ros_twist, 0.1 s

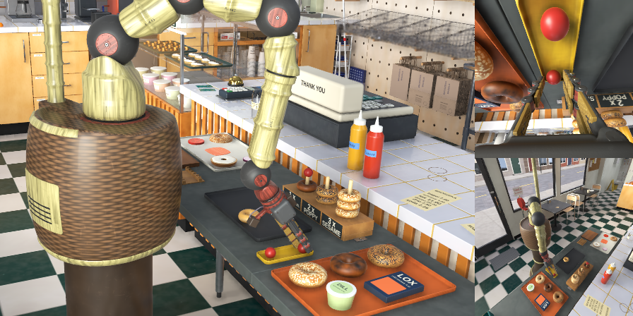R 433 -335 874, 54 -20 -82, 36 93 0, 39. Base. Camera -839 -1325 1674, 67 67 -33, 71 -70 4

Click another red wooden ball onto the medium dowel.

twist: {linear: {x: 0.000, y: 0.000, z: 0.000}, angular: {x: 0.00, y: 0.00, z: 0.00}}
gripper: {position: 0.000}
cmd_vel: {linear: {x: 0.000, y: 0.000}, angular: {z: 0.00}}
